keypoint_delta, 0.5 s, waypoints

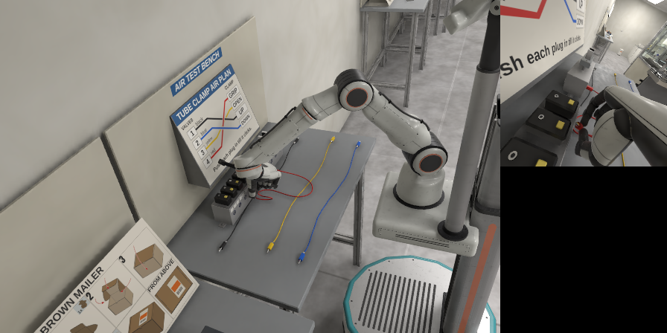R -114 1082 1267, -18 98 9, 51 2 86, 0, tips 23 52 155, 29 77 156, 9 64 89, -14 61 80, -32 59 72. Base. Camera 1122, -8 60 80, 99 13 0

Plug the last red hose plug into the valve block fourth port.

R487499505498499501499499500t504523489i502480489m500500500r500500500l500500500 B500500500
